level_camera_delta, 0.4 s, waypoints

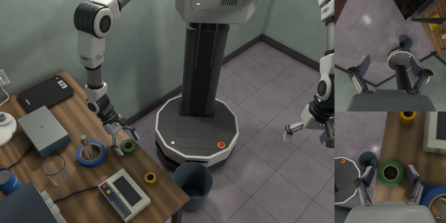R -147 953 641, 51 77 -40, -62 0 -79, 82. L 417 699 493, 0 100 0, -100 0 6, 96. Camera 973, 0 76 65, 100 -1 0

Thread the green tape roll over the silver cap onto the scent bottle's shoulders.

R500500500500500500462 L500500500500500500500
